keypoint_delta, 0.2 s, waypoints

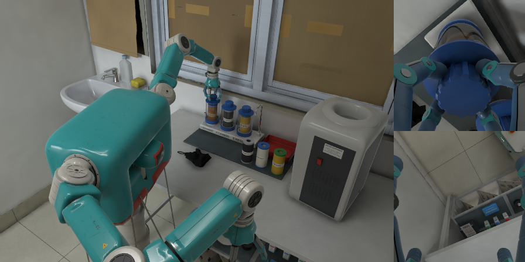R 101 699 512, 0 100 0, 33 0 95, 126, tips 0 -73 123, 72 0 123, 0 72 123, -72 0 123. L 87 813 1608, 1 100 -1, 44 0 90, 41, tips 0 30 122, 25 0 122, 0 -24 122, -29 0 123. Base. Camera 1020, 0 54 84, 100 0 0

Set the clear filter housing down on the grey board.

R501500501499500500499500500 L502500503471500492529500510t500473487i465500478m500537475r540500475 B500500500
